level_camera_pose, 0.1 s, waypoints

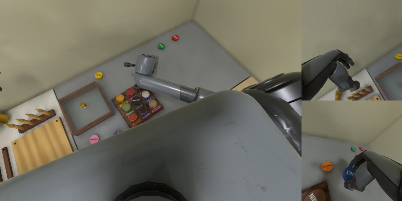R -7 622 434, 2 100 2, 28 -3 96, 44, tips 17 16 124, 26 76 125, 6 76 125, -14 43 56. L -533 379 222, 1 100 1, 56 1 -83, 53, tips 17 -12 124, 27 -81 125, 6 -81 125, -13 -41 66. Base. Head -23 69. Camera 749, 0 93 36, 100 0 0
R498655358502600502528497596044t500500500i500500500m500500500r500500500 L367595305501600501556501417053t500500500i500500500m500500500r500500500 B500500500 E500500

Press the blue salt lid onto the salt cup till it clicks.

R497655347501600501524499597030t501514498i500494499m500493499 Lm500501500 E499499
